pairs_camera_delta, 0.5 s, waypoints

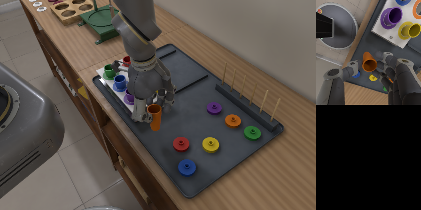R -13 14 748, 11 63 77, 50 -70 51, 37, tips 0 -28 175, 30 25 177, 0 32 178, -30 23 177. Camera 690, -6 -68 -73

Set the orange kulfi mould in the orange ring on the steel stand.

position x=-48 y=-164 z=+84 rotation rx=+1.5 ry=+0.0 rz=+0.1 grip=-14 thumb thumb_x=+0 thumb_y=+7 thumb_z=-2 index index_x=+0 index_y=+0 index_z=+0 middle middle_x=+0 middle_y=-9 middle_z=-2 ring ring_x=+0 ring_y=+0 ring_z=-1
